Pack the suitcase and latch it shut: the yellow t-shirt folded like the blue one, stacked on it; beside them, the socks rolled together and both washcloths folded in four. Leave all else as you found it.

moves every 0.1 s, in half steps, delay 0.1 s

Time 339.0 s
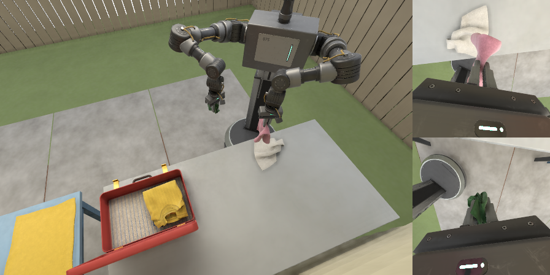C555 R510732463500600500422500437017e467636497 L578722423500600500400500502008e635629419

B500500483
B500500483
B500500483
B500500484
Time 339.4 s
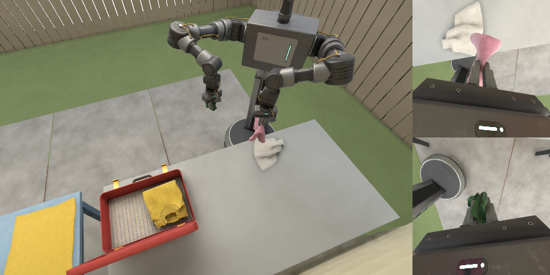C555 R506732468500600500419500442017e465636506 L571722425500600500400500508008e627629418

B500500484
B500500485
B500500486
B500500487
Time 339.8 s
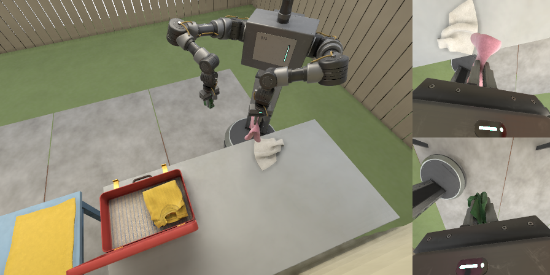C555 R502732473500600500416500446017e463636513 L566722427500600500401500512008e621629417

B500500487
B500500488
B500500489
B500500490
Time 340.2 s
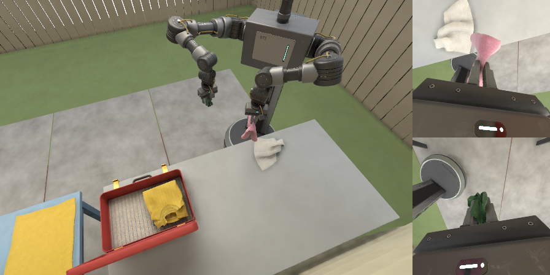C555 R500732477500600500414500449017e462636518 L561722429500600500401500516008e617629417

B500500491
B500500492
B500500493
B500500494
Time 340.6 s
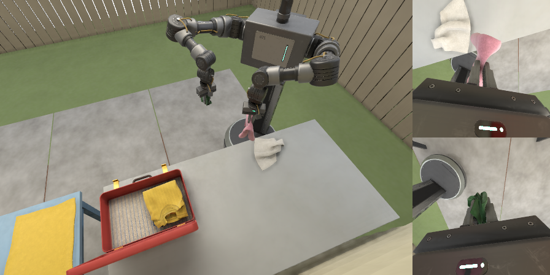C555 R498732480500600500413500451017e461636521 L558722430500600500402500519008e614629417

B500500495
B500500496
hold
B500500499
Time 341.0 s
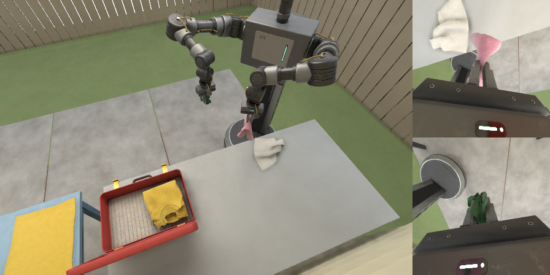C555 R497732481500600500412500452017e461636523 L557722431500600500402500520008e612629417

hold
B500500498
B500500496
B500500494
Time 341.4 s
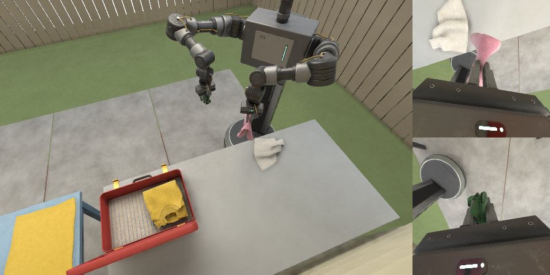C555 R497732482500600500412500453017e461636524 L556722431500600500402500520008e612629417

B500500491
B500500489
B500500487
B500500486
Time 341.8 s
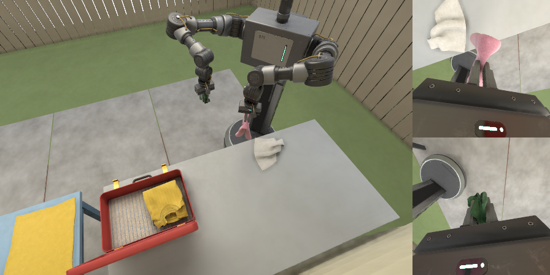C555 R495732485500600500411500455017e460636528 L553722432500600500403500523008e608629417

B500500484
B500500483
B500500483
B500500482
